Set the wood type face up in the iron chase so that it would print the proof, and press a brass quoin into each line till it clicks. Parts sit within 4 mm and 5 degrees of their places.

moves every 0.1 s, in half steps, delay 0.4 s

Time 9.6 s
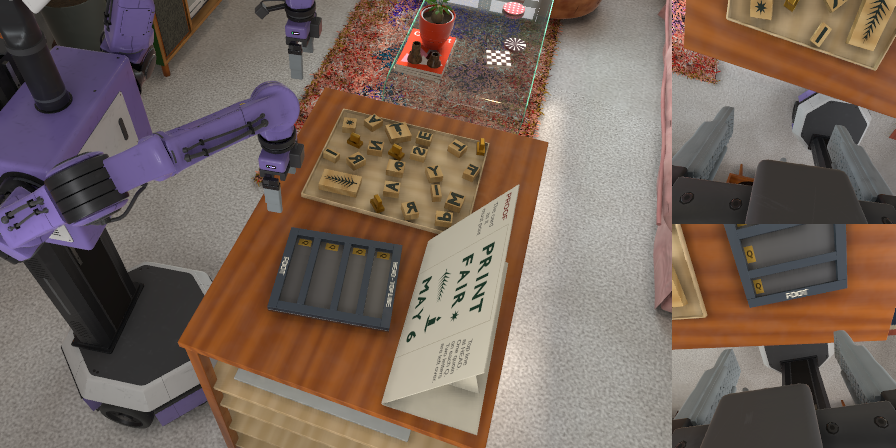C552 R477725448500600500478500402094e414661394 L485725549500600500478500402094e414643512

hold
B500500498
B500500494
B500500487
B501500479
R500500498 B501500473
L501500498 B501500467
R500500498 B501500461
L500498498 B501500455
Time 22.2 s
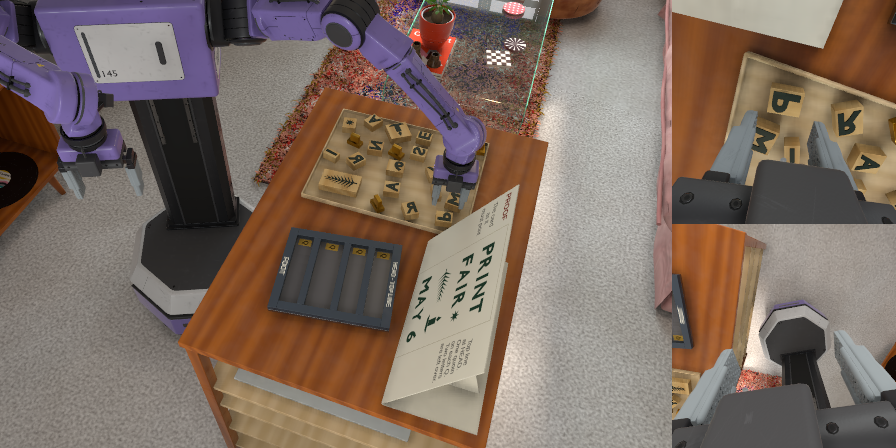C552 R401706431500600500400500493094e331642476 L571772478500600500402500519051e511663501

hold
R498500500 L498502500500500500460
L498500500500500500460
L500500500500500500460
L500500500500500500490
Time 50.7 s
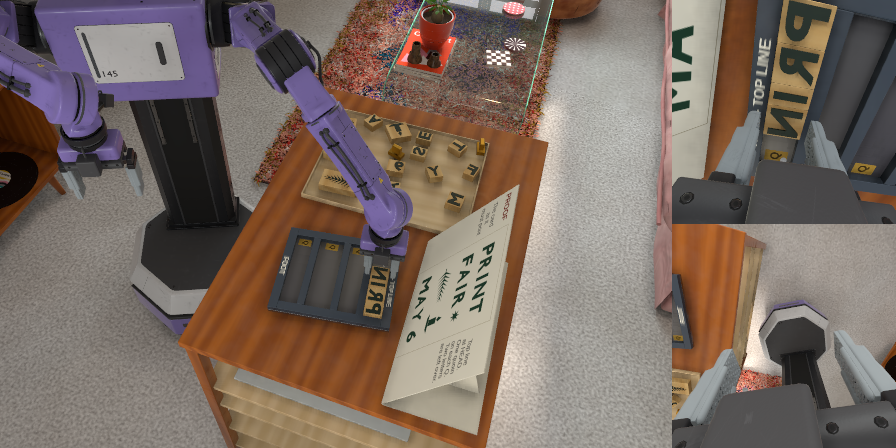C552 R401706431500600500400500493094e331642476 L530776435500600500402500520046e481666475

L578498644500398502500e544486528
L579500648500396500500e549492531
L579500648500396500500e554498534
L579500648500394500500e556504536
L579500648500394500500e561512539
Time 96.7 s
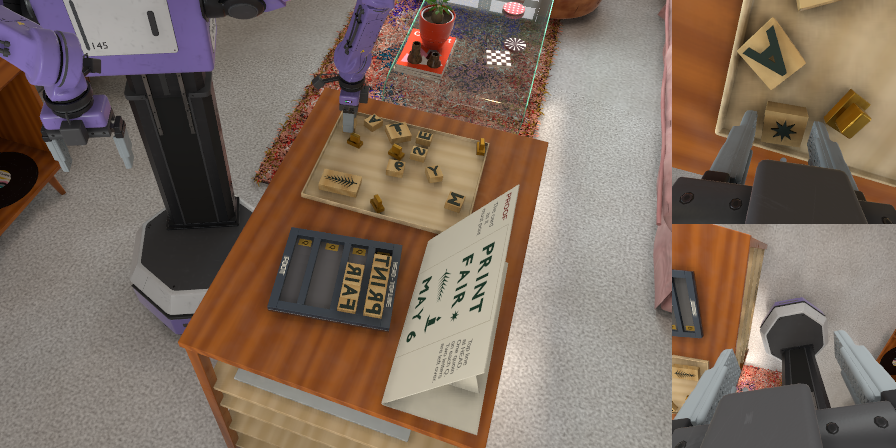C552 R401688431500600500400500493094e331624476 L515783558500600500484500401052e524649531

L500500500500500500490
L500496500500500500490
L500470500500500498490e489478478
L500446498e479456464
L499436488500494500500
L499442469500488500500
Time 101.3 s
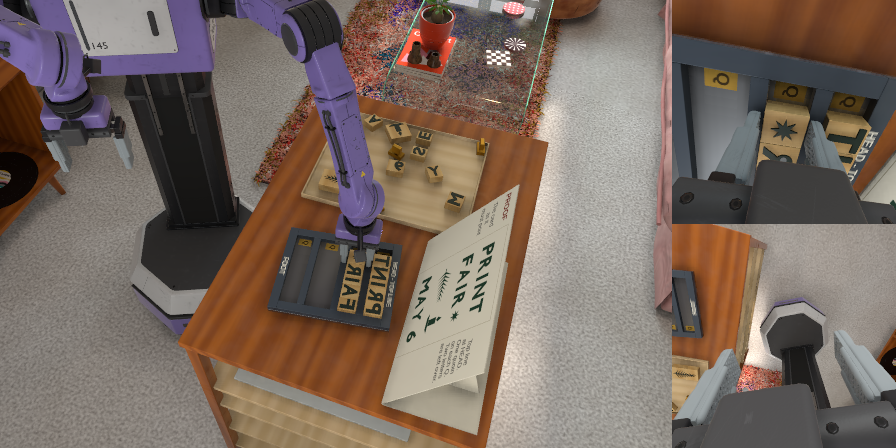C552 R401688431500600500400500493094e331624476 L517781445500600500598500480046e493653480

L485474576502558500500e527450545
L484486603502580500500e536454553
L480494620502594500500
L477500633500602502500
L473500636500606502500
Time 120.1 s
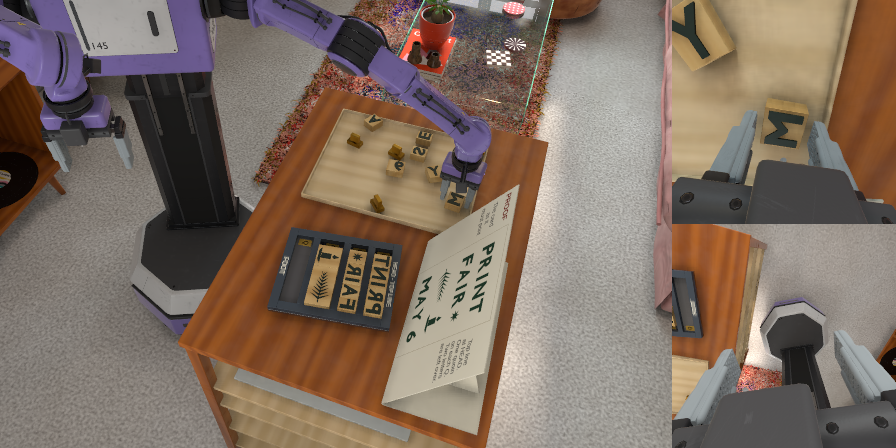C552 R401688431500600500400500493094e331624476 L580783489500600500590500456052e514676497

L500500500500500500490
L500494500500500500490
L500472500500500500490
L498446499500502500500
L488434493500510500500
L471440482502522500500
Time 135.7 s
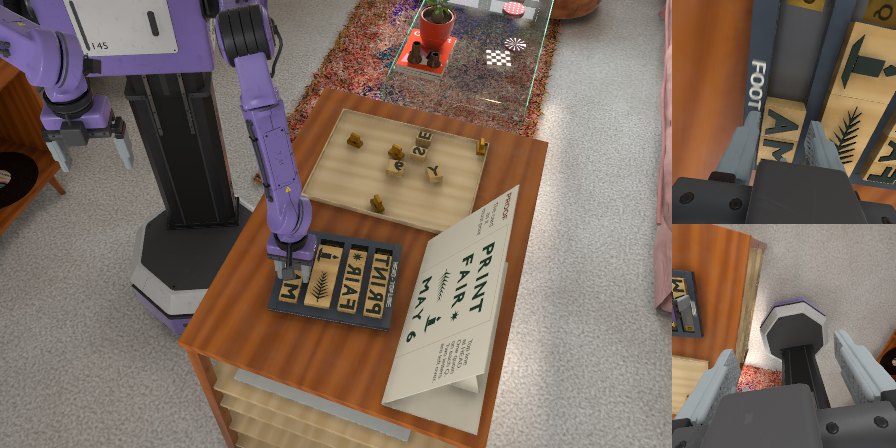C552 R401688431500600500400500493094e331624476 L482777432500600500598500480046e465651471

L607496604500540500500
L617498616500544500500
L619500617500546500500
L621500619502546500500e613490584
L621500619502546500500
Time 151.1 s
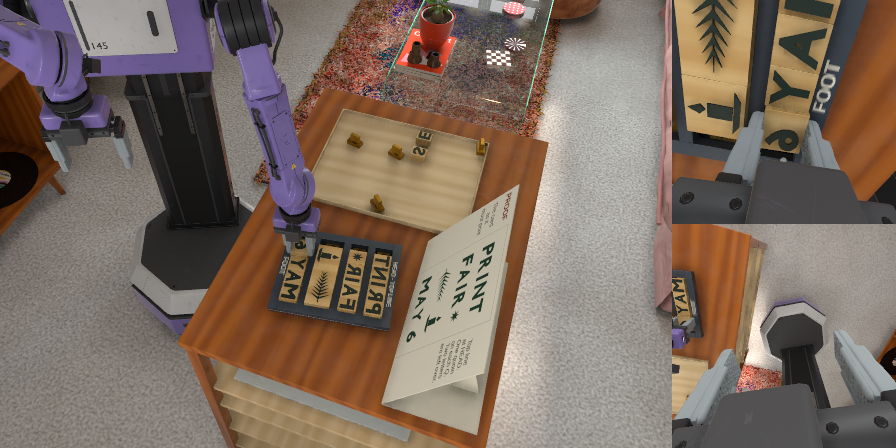C552 R401688431500600500400500493094e331624476 L485781451503600499402503520039e466646472

L500496500
L502478501
L503458503
L511446512500506500500
L524446521500516500492
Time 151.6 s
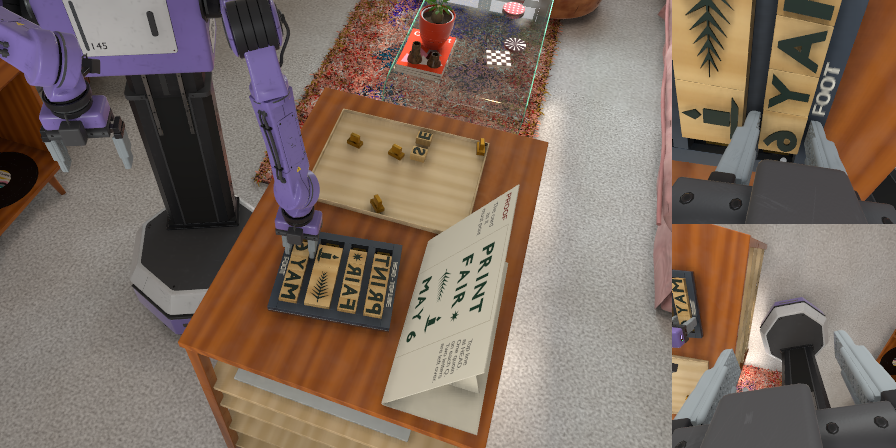C552 R401688431500600500400500493094e331624476 L485782450500600500402500521046e469647472

L547460540500530500500
L572474559500544500500
L598486581502558500500
L616494597502570500500
L624498606500578500500
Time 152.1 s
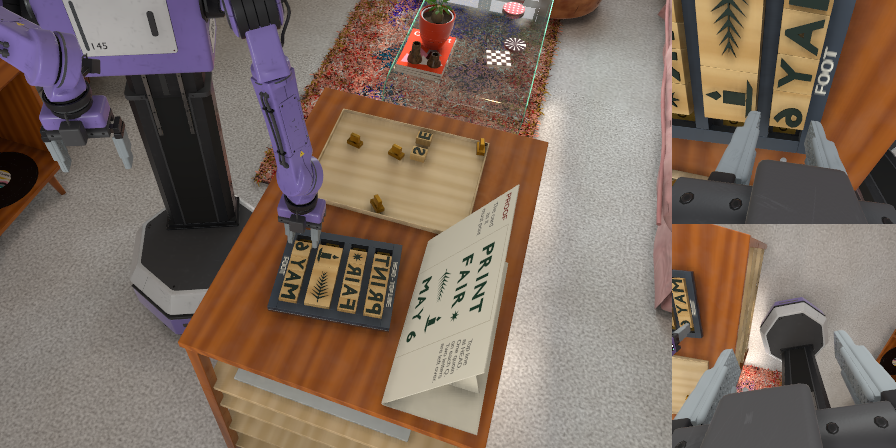C552 R401688431500600500400500493094e331624476 L487772453501600500403501526038e469640476

L625500608500578500500
L618500603500574500500
L607502593502568500500
L584502574502554500500
L560500553501538498500
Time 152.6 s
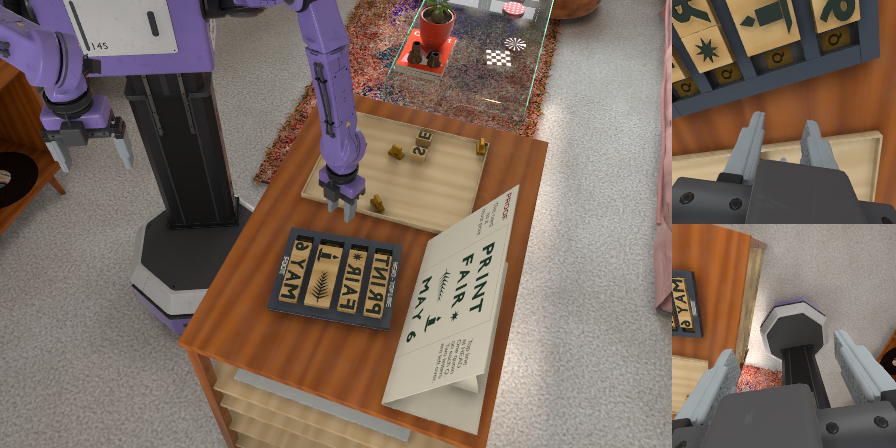C552 R401688431500600500400500493094e331624476 L514770474500600499431501573038e497634493

L534500531501522498500
hold
hold
hold
hold
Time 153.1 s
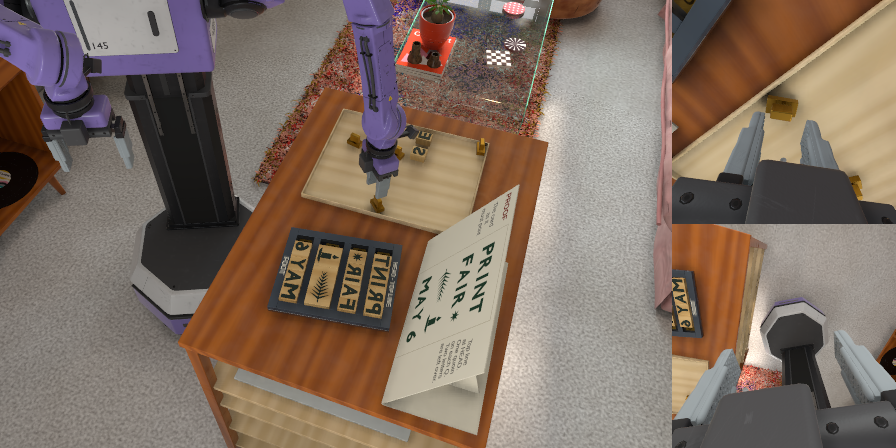C552 R401688431500600500400500493094e331624476 L531770489500600500464500593038e511636508

L503522495500494500500
L504546493500490500500
L503560495500490500500
L503556497
L502538500
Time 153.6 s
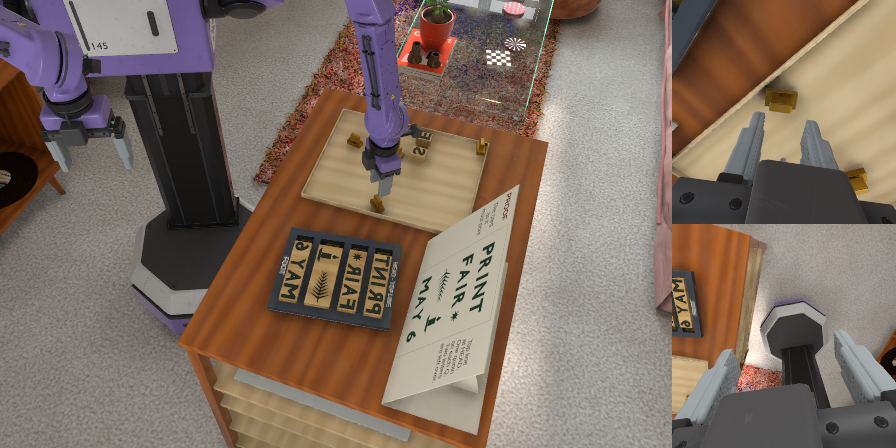C552 R401688431500600500400500493094e331624476 L532771489500600500464500593038e511637508

L500522500
hold
L498502500500500500462
hold
hold
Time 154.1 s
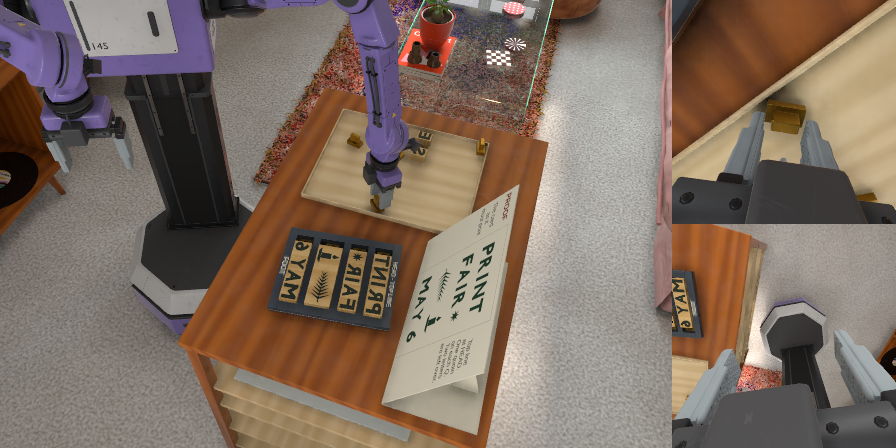C552 R401688431500600500400500493094e331624476 L532781488500600500460500592038e514646504

hold
L500496500
L500472500e490476502
L500446498498498500500e482452509
L500430482496488499500e473442507
L499432461495472497500e468448495
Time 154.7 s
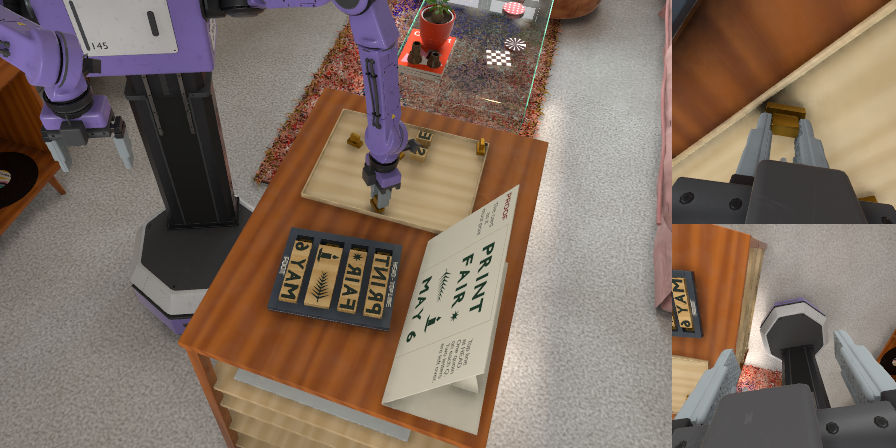C552 R401688431500600500400500493094e331624476 L532782489500600500460500592025e514646504

L502448423495444495500e456470463
L504468390495420495500e444492431
L505488361495398495500e429522402
L503504351494392493500
L499518370494406493500
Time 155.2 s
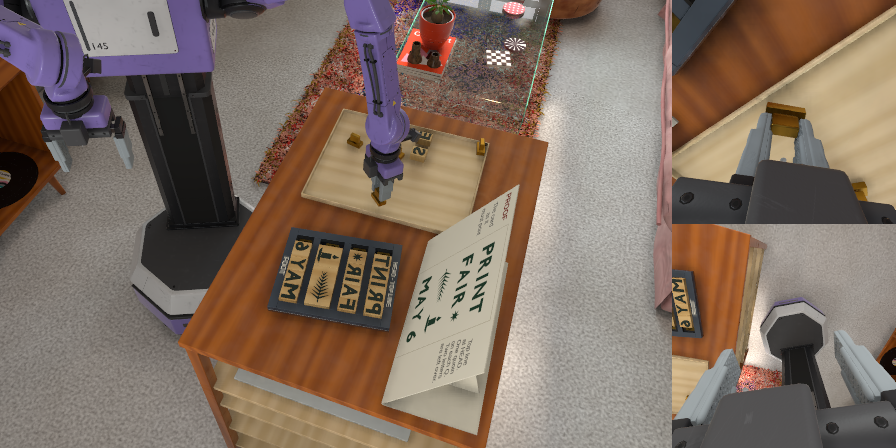C552 R401688431500600500400500493094e331624476 L532770484501600498451502587025e508636503

L497526402494430493500
L499520445497458495500
L501510477
L501502496
hold
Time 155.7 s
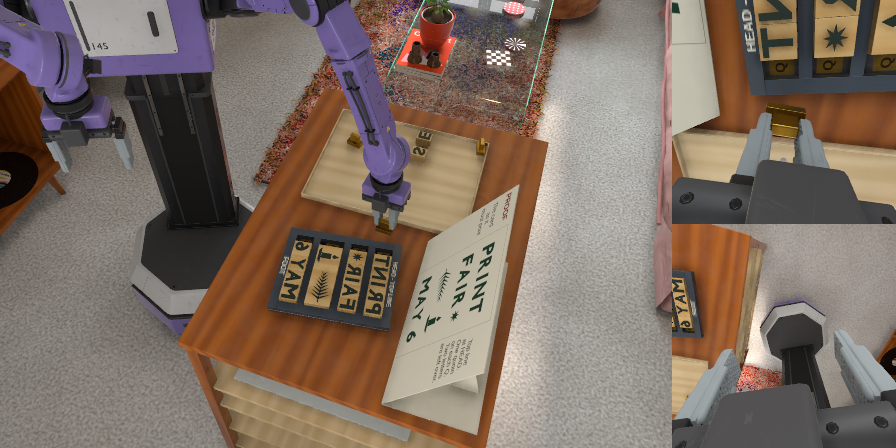C552 R401688431500600500400500493094e331624476 L533769458508600498408508538025e494642486

hold
hold
hold
hold
L500498502
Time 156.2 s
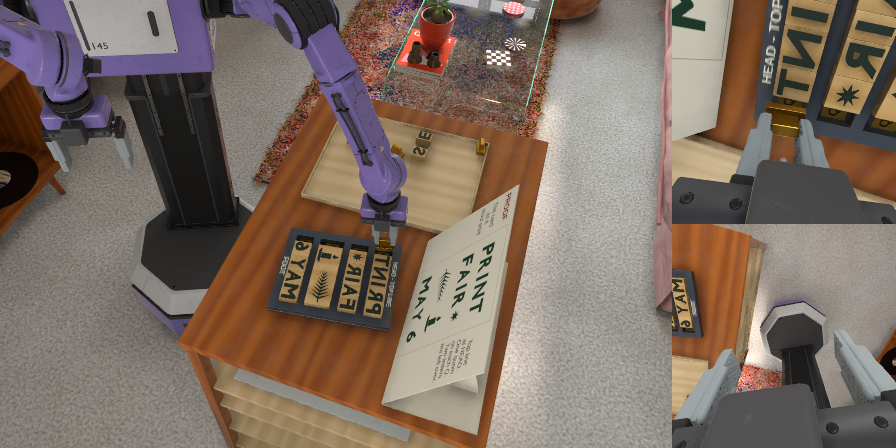C552 R401688431500600500400500493094e331624476 L533772451510599498403510520025e490647480

L500498502
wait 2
L500512500
L498524500
L496528501
L496522499
L494516499498498500500
L494514499499498504500
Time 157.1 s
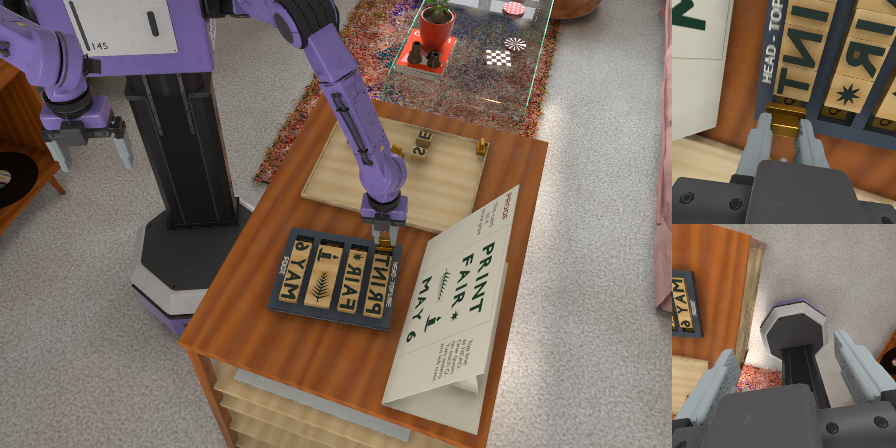C552 R401688431500600500400500493094e331624476 L533773451510599498403510520025e491649480

L498516500501500512500
L502518501505500519500
L502522501504500517500
L502522501
L500518502
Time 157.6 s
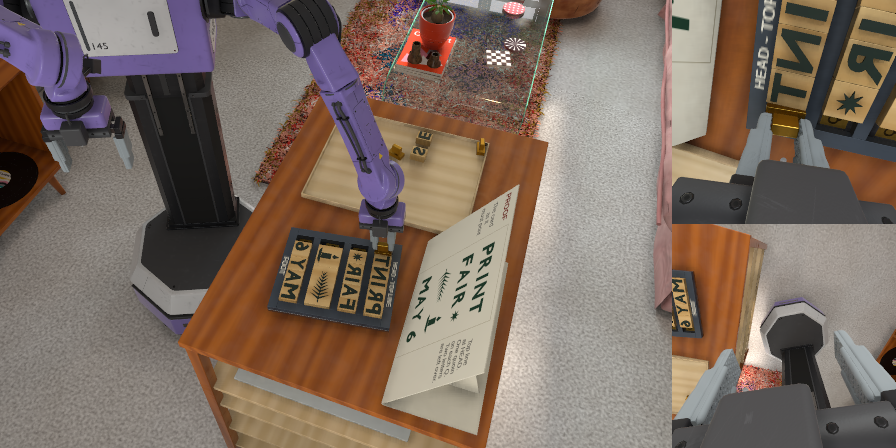C552 R401688431500600500400500493094e331624476 L532777451510600498402510519025e491651480

L500520502
hold
hold
hold
hold
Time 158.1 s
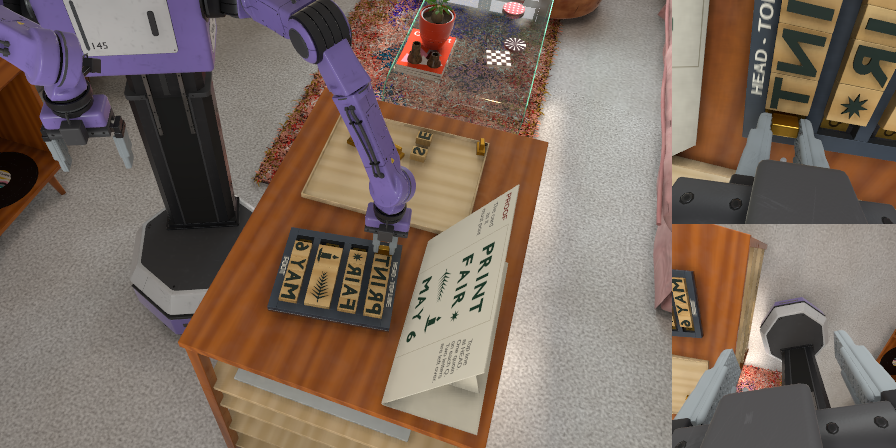C552 R401688431500600500400500493094e331624476 L533780451500600500402500520025e497657482

hold
L500506502
L500494502
L500492502
hold
hold
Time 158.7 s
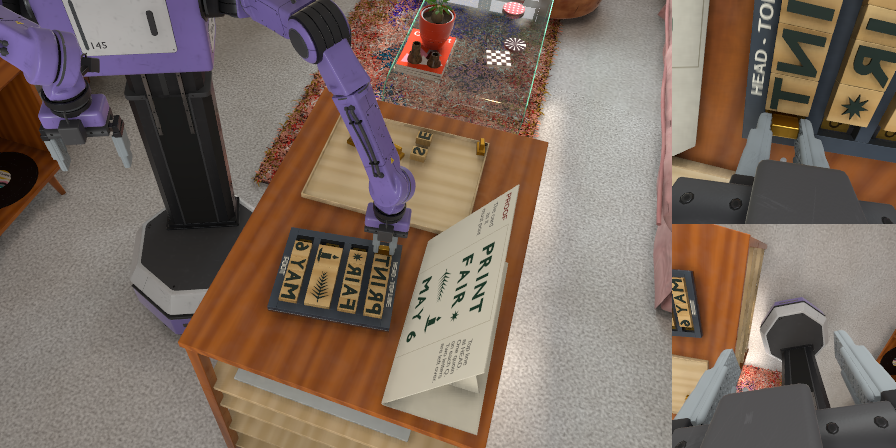C552 R401688431500600500400500493094e331624476 L533780451500600499402500520025e497657482

hold
hold
L500492500500500500510
L500492500500500500509
hold
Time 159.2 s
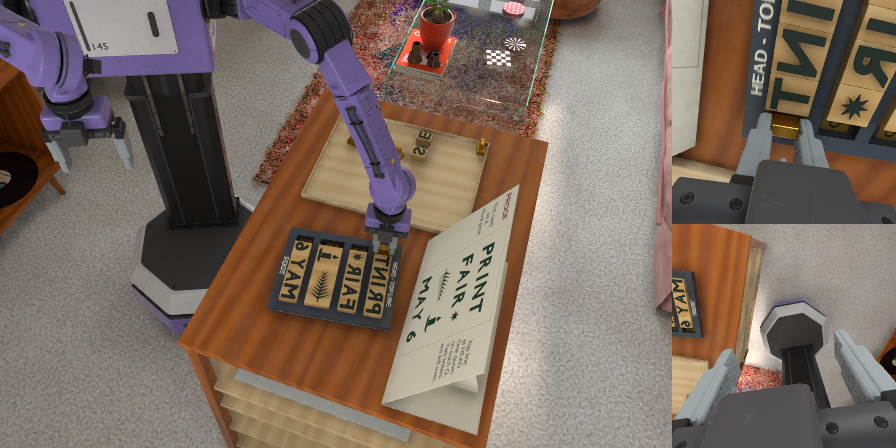C552 R401688431500600500400500493094e331624476 L533780451500600500402500520025e496656482

hold
L500498500
L500482500
L499464502
L501454514500502500500
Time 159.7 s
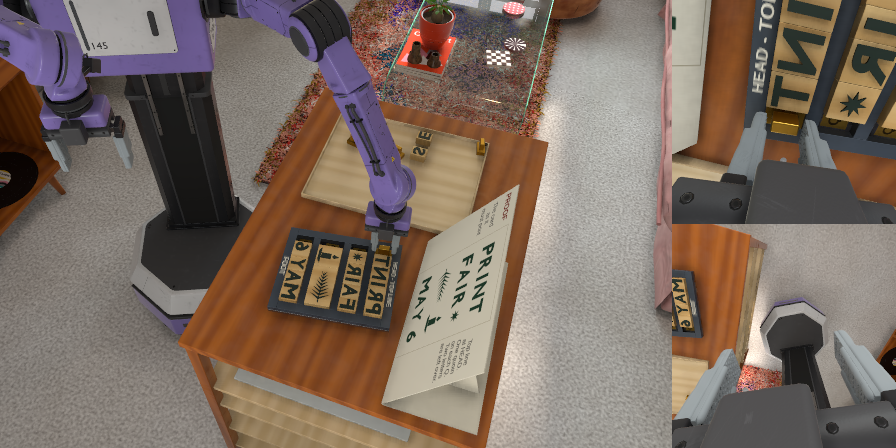C552 R401688431500600500400500493094e331624476 L533779451500600500402500520034e496655482

L504456532500504500500
L510468557500510500500
L514480585500514500500e522456538
L520490615502518500500e535460551
L521494637500520500500e548462569
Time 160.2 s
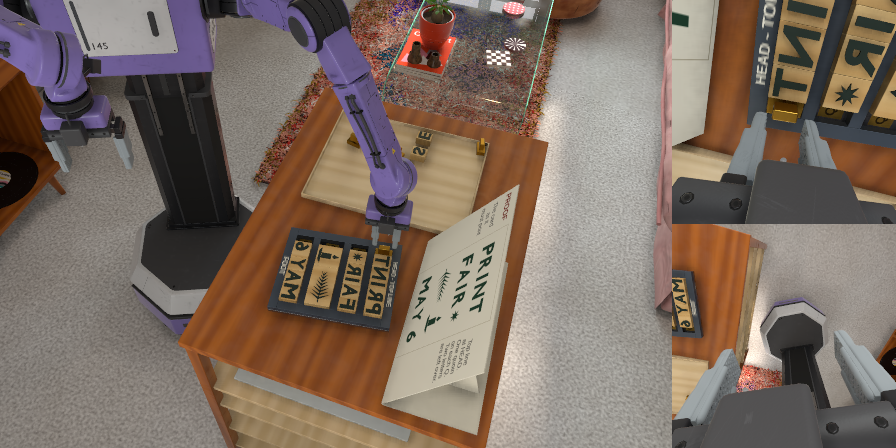C552 R401688431500600500400500493094e331624476 L533772453500600500402500521034e496649484

L522498649500524500500e558466585
L523500655500524500500
L523502655502524500500
L523502655502524500500
L521502653502524500500
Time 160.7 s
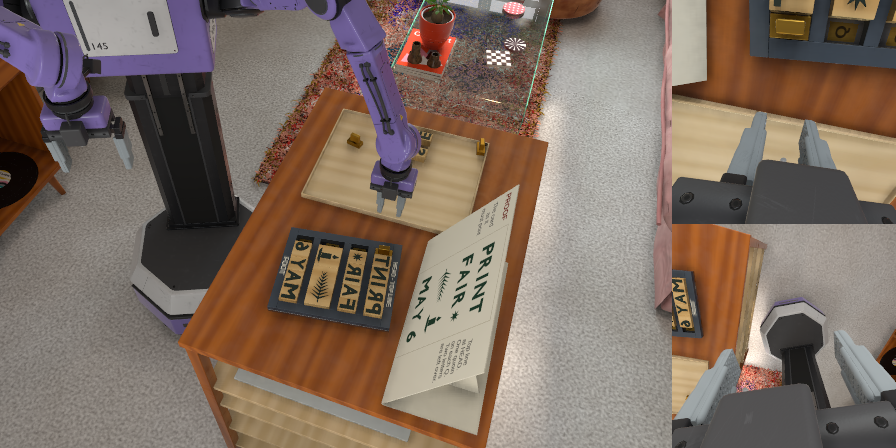C552 R401688431500600500400500493094e331624476 L537770475500600499405500532034e502641493

L520500651502524500500
L520500643502522500500
L517500630500520502500e519500588
L513502604500516502500e511502563
L510502574502512500500e506502540
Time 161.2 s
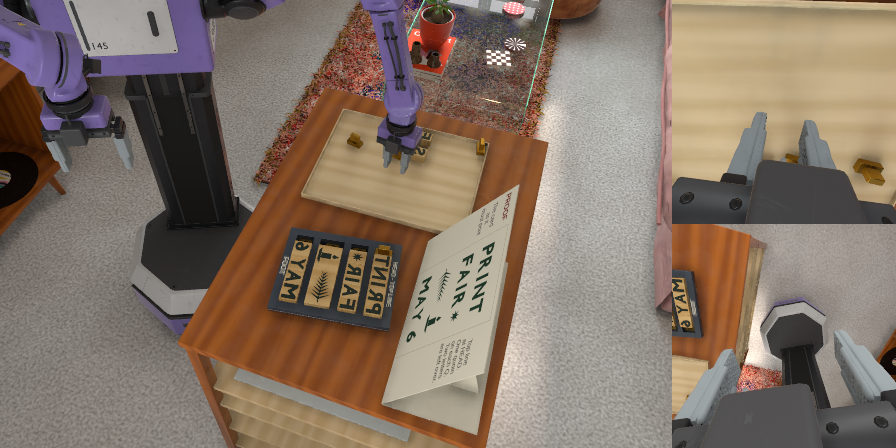C552 R401688431500600500400500493094e331624476 L543770512501600500414501551034e516635520

L506500542e502502518
Le501500506
hold
L500500502500500500500
hold
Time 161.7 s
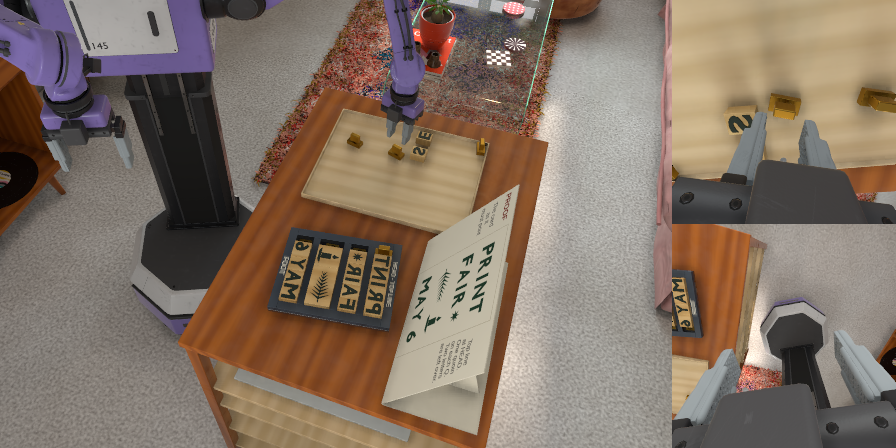C552 R401688431500600500400500493094e331624476 L546770533500600500420500561034e519635534

L500500500
L500504500500500500503
L501522498e510520489
L503546497e520540489
L501558498e523552492
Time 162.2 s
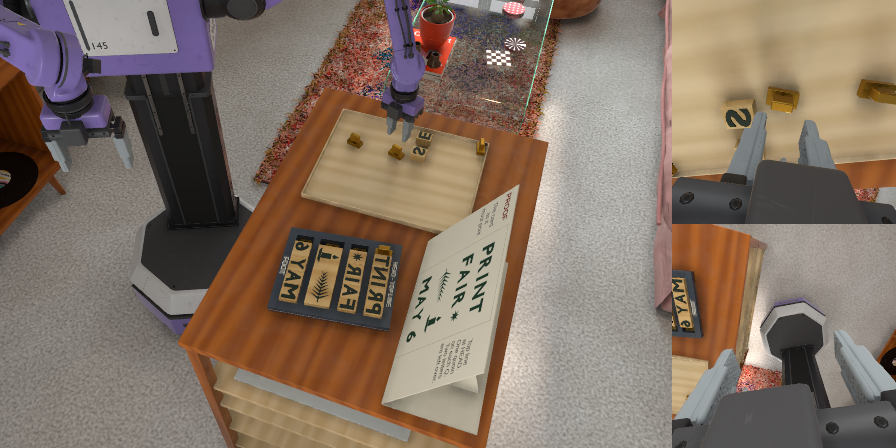C552 R401688431500600500400500493094e331624476 L546770534500600500421500561034e519635535

L502556500
L502538500
L500520500
L500508498
L500504500500500500463
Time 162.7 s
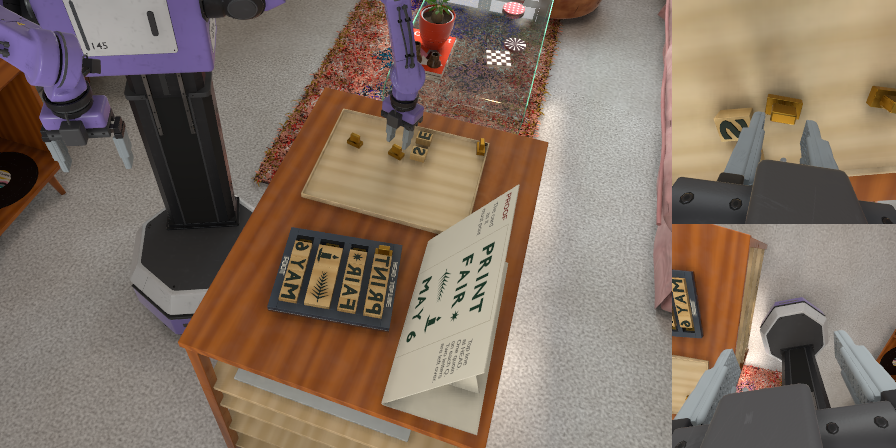C552 R401688431500600500400500493094e331624476 L547779534500600500421500561037e523643533

L500502500
hold
hold
L500496500
L498472500
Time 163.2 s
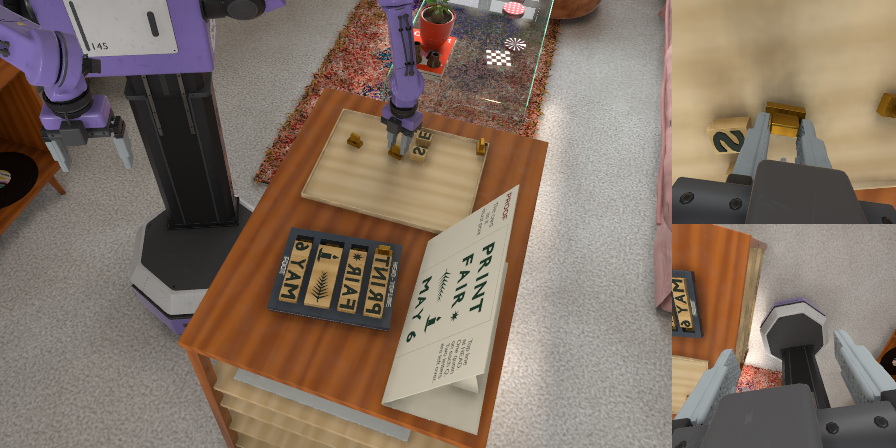C552 R401688431500600500400500493094e331624476 L547782534500600500421500561025e524646534

L498444499
L495430487e470438478
L489432472500496500500
L480450445500492500500
L472466418500486500500
L463482390500482500500
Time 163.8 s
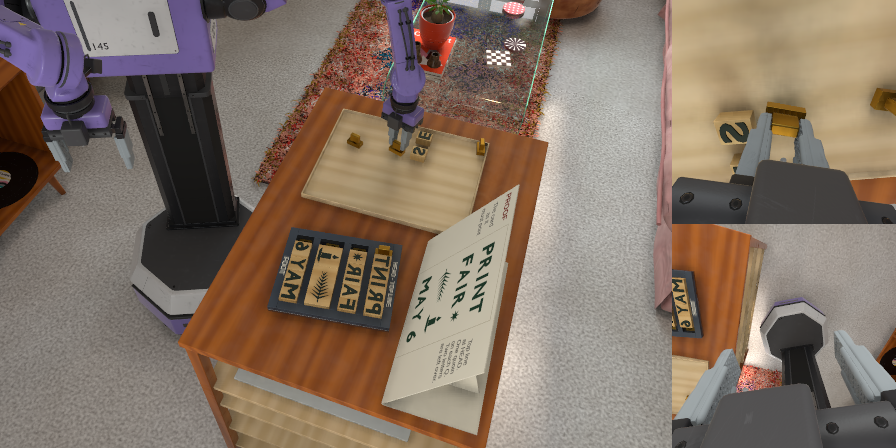C552 R402688431500600500400500493094e331624476 L547776533500600500421500561025e522642533

L454492369500478500500
L447498357500478502500
L446500353498476500500
L448500352498476499500
L448498352497476495500
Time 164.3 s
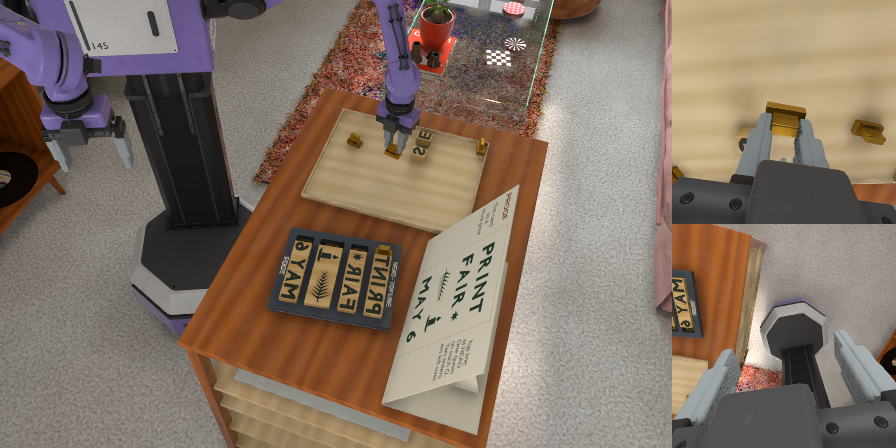C552 R401688431500600500400500493094e331624476 L542767517501600500415501553025e515633522

L448498352496476493500
L448500354496476493500
L452504361496478493500
L455510375496480493500e412536425
L466520401496484493500e428540439
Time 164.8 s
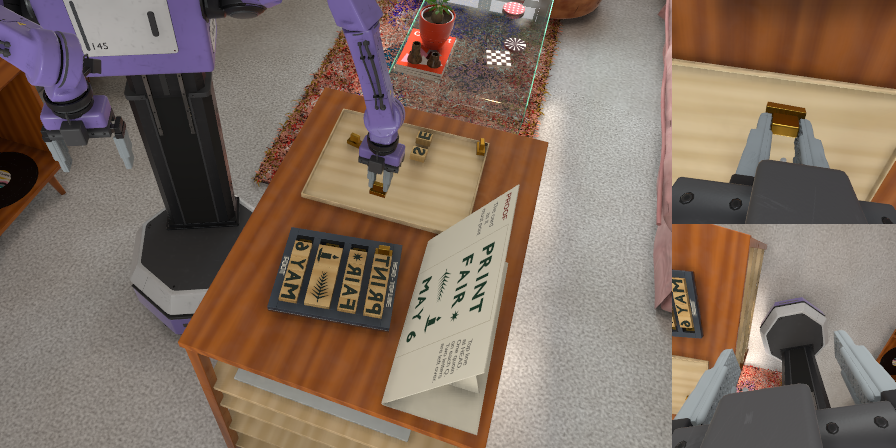C552 R401688431500600500400500493094e331624476 L529767482503600500406503535025e498634494

L475526430496490493500
L487520462497494495500
hold
L501500496
hold
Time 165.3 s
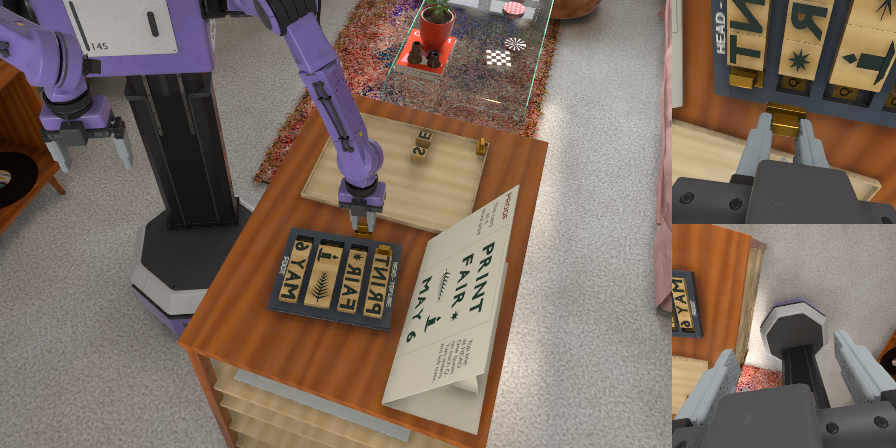C552 R401688431500600500400500493094e331624476 L520770458509600499403509522025e482640480

hold
L500512500
L498524500
L496528501
L496522499
